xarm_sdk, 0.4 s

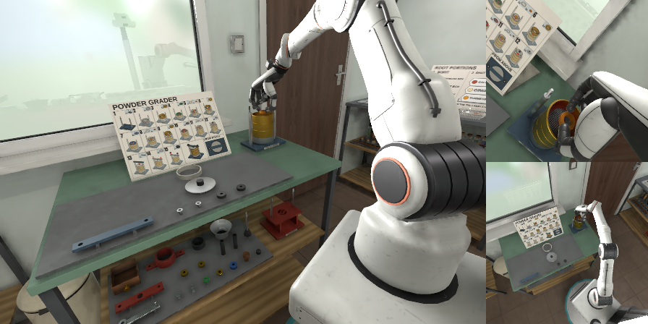R 690 -390 163, -1 1 -100, 100 -7 -1, 16, tips 25 40 155, 25 91 157, 9 64 89, -14 60 80, -31 59 73. Base. Camera 56 403 392, 63 -64 -43, -73 -68 -6
arm.set_servo_cartesian([689.9, -389.9, 163.0, -179.2, -0.6, 86.0])
arm.set_gripper_position(103)
arm.move_thumb(24.5, 39.7, 154.6)
arm.move_index(25.0, 90.8, 156.6)
arm.move_middle(9.0, 64.1, 89.2)
arm.move_ring(-14.1, 60.0, 79.9)
arm.move_little(-31.0, 58.9, 72.5)
base.move(0.0, 0.0, 0.0)

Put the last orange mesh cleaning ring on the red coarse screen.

arm.set_servo_cartesian([698.4, -392.0, 157.7, -180.0, -0.1, 85.9])
arm.set_gripper_position(9)
arm.move_thumb(25.1, 45.7, 152.6)
arm.move_index(25.9, 85.0, 154.3)
arm.move_middle(9.0, 64.2, 89.2)
arm.move_ring(-14.3, 60.3, 79.4)
arm.move_little(-30.5, 58.9, 72.6)
base.move(0.1, 0.2, 0.0)
